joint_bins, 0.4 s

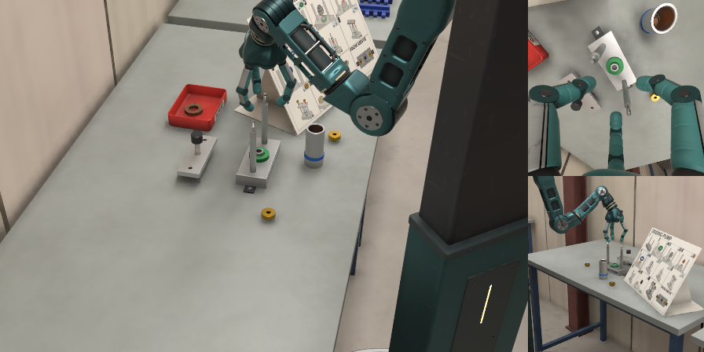R joints -35 8 121 -27 -97 -147, 405 168 186, 0 0 -100, -99 16 0, 60, tips 0 -38 153, 33 19 152, -33 19 153. Torso joints 828. Base. Camera -857 786 1075, 71 -35 -62, -44 -90 1

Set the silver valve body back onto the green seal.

157 100 158 148 138 103 104 128 128 128 128 128 128 128 128 128 128 128 128 128
